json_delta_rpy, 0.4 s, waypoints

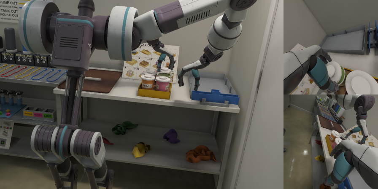R 446 -518 942, -1 0 -100, 58 81 0, 82, tips 21 7 153, 30 109 155, 6 109 155. L 699 -366 966, 2 -1 -100, -71 71 -2, 87, tips 21 -2 153, 30 -108 155, 6 -110 154. Base. Camera -1120 -403 1452, 93 10 -35, 13 -99 6

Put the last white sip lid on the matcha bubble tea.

{"right": {"position": {"x": 0.1, "y": 0.1, "z": -0.2}, "thumb": {"thumb_x": 0.0, "thumb_y": -0.2, "thumb_z": 0.0}, "index": {"index_x": 0.0, "index_y": -0.3, "index_z": 0.0}, "middle": {"middle_x": 0.0, "middle_y": -0.3, "middle_z": 0.0}}, "left": {"position": {"x": -5.6, "y": -6.4, "z": -22.7}, "rotation": {"roll": 0.0, "pitch": -0.1, "yaw": 0.0}, "grip": 0.61, "thumb": {"thumb_x": -0.2, "thumb_y": -7.0, "thumb_z": 0.4}, "index": {"index_x": -0.1, "index_y": 3.3, "index_z": 0.1}, "middle": {"middle_x": 0.1, "middle_y": 3.4, "middle_z": -0.1}}, "base": {"forward": 0.1, "left": 0.1, "turn_left": 0.0}}
